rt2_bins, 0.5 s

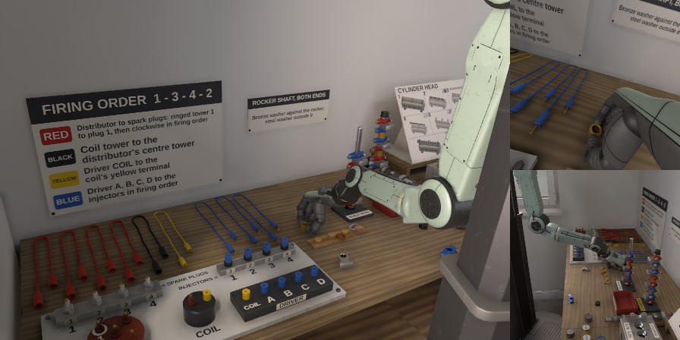R 537 205 805, -9 34 -94, 97 26 0, 9, tips 22 35 129, 24 73 131, 8 52 90, -13 48 80. Base. Camera -559 438 1501, 91 -6 -41, -6 -100 2

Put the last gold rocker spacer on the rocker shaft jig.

0 134 125 175 128 128 131 255 129 133 126 129 123 126 128 127 123 128 128 124 128 128 128
